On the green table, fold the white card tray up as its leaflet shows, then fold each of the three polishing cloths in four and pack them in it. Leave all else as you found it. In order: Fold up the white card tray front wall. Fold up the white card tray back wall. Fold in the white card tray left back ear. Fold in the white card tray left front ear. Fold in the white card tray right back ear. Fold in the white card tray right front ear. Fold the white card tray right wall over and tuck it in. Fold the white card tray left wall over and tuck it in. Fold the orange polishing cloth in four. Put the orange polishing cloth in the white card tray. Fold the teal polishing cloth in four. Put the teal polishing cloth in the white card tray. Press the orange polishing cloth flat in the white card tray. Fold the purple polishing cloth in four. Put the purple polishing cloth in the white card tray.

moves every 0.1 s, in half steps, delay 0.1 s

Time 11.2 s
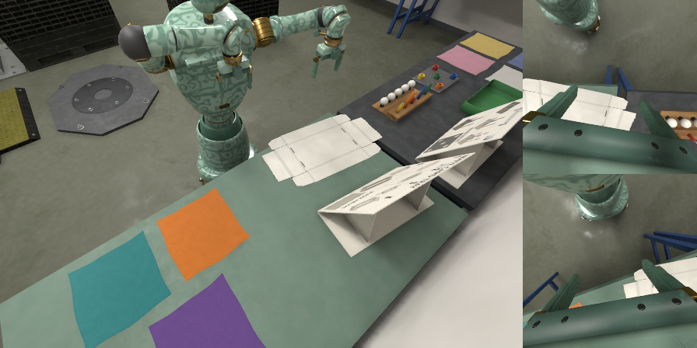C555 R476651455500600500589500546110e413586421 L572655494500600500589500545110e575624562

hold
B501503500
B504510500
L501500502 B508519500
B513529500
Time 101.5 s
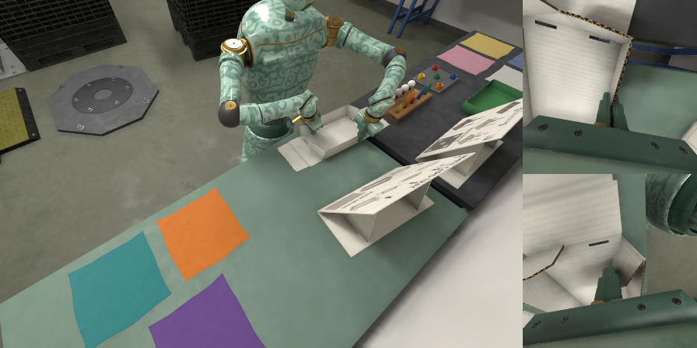C555 R562696442532593520447500585000e475641409 L611698434496600505552506415002e645639496

hold
R500498507
R499496513500502500500
R500498512
R500500507
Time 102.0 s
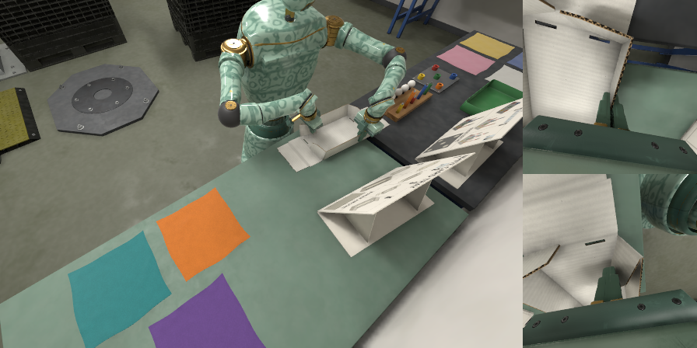C555 R561696444532593520447500585000e475640409 L611698434496600505552506415002e645639496

hold
R502500499
R501496487
R499492477
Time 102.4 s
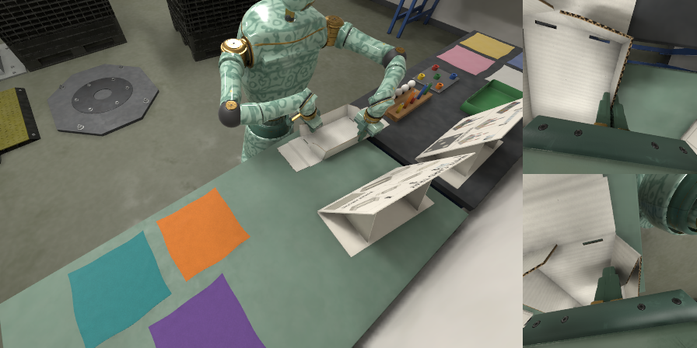C555 R562696444532593520447500585000e475640409 L611698434496600505552506415002e645639496

R495488465499500503500
R488484458498500504500
R477480456491500513500
R467476459488500522500
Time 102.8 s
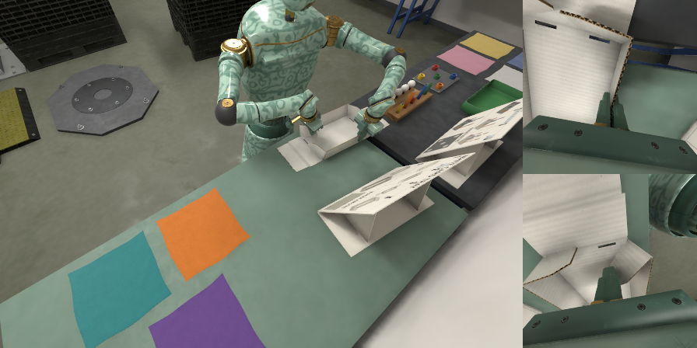C555 R559693437530594518447500585000e473638409 L611698434496600505552506415002e645639496

R457474470484500527500
R454470480484502527500
R466464484487514525500
R480460484491522520500
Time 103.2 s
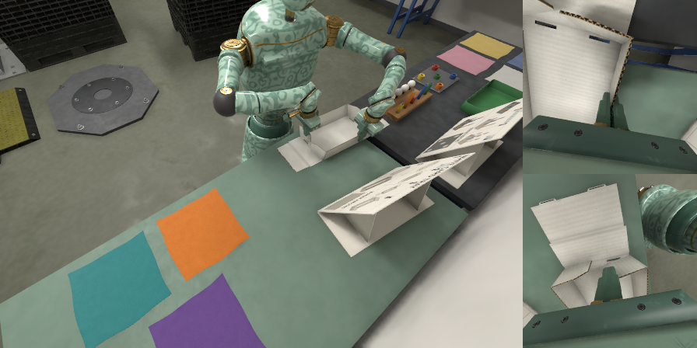C555 R551686431513599508449500586000e473627409 L611698434497600505552506415002e645639496

R494474490496518512500
hold
hold
hold
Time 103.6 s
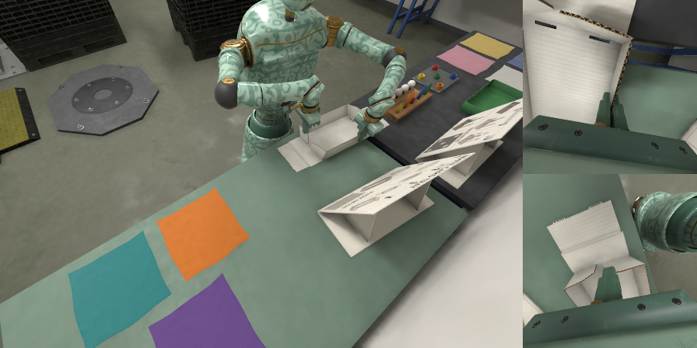C555 R549682429506600504458499591000e475619409 L611698434496600505552506415002e645639496

hold
R494498499502506499500 L500508500
R489498498502512499500 L500504500
R483500499503518498500 L494500499
R478500500505524497500 L489498498499500498500
